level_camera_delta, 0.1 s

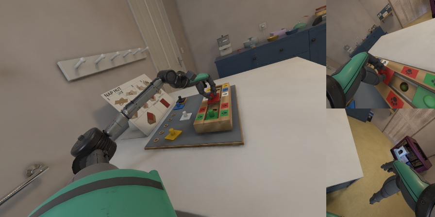R 287 33 -39, 0 100 0, 94 0 33, 96, tips 15 -12 123, 21 106 124, 4 106 125, -13 107 122, -28 104 102. L 140 204 572, 29 95 16, -82 33 -47, 10, tips 15 -32 125, 24 -56 126, 6 -58 125, -10 -43 56, -22 -41 51. Base. Head 72 11. Camera 292, -13 30 94, 92 38 0

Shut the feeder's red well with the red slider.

R500500500 L502505497498494503490t502488497i498506498m500505498r500500500l501501501 B500500500
